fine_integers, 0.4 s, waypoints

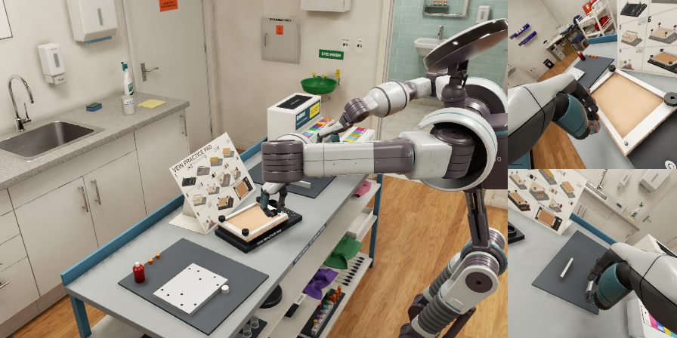R 598 -280 163, 0 1 -100, 100 -5 0, 24, tips 21 35 153, 30 80 155, 6 80 154. L 606 209 124, -1 0 -100, -47 -88 0, 19, tips 22 -38 153, 33 -77 154, 8 -77 154. Base. Camera -115 1495 1023, 48 -76 -44, -85 -52 -3
59837,-28013,16331,-22689,-21621,-31,2436,2128,3544,15281,2999,8019,15474,593,8023,15433,60559,20878,12370,-30473,7632,86,1870,2153,-3788,15302,3334,-7687,15415,828,-7708,15417,0,0,0

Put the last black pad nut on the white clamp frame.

59849,-28013,16413,-22689,-21624,-58,2491,2138,3471,15293,2997,8025,15472,596,7960,15431,60650,13379,11581,-30042,9125,45,314,2154,-4895,15002,3287,-7218,15265,804,-7023,15132,-7,7,0
